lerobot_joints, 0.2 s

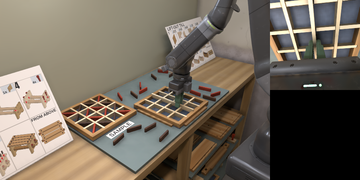R joints -13 34 106 0 40 7, 460 26 40, 1 0 -100, 11 -99 0, 7. Torso joints 487. Base. Camera -85 767 575, 66 -59 -46, -67 -74 -1
{"j1.pos": -13.0, "j2.pos": 34.0, "j3.pos": 105.7, "j4.pos": 0.1, "j5.pos": 39.8, "j6.pos": 6.6, "grip.pos": 7, "t1.pos": 486.8, "forward.pos": 0.0, "left.pos": 0.0, "turn_left.pos": 0.0}

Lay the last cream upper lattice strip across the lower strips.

{"j1.pos": -12.7, "j2.pos": 34.3, "j3.pos": 105.6, "j4.pos": 0.0, "j5.pos": 40.0, "j6.pos": 6.5, "grip.pos": 0, "t1.pos": 486.7, "forward.pos": 0.0, "left.pos": 0.0, "turn_left.pos": 0.0}
